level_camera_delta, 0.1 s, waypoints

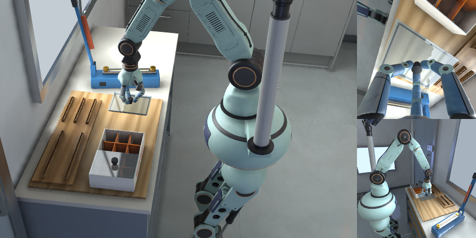R -125 1040 1372, 0 100 1, -100 0 8, 17, tips 0 -16 146, 15 9 146, -14 8 146. Base. Camera 1184, 4 64 77, 100 -7 0

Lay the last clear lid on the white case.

R492500427499500500486t500521489i475485483m524485483 B500500500
